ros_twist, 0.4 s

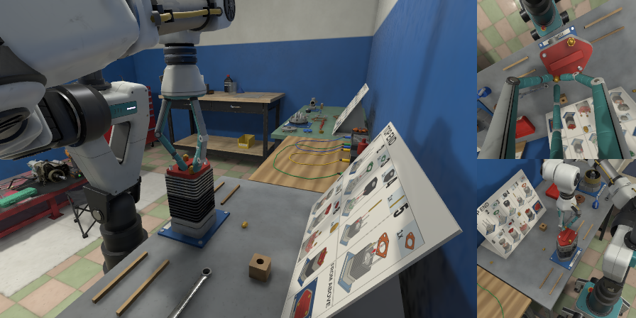R 326 -46 192, 0 0 -100, 83 55 0, 18, tips 0 -15 199, 13 8 199, -13 8 199. Camera 612 -451 392, -37 86 -36, 92 39 -2

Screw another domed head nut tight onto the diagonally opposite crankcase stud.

twist: {linear: {x: -0.001, y: 0.000, z: -0.015}, angular: {x: 0.01, y: 0.00, z: 1.06}}
gripper: {position: 0.018}
thumb: {thumb_x: 0.000, thumb_y: 0.000, thumb_z: 0.000}
index: {index_x: 0.000, index_y: 0.000, index_z: 0.000}
middle: {middle_x: 0.000, middle_y: 0.000, middle_z: 0.000}
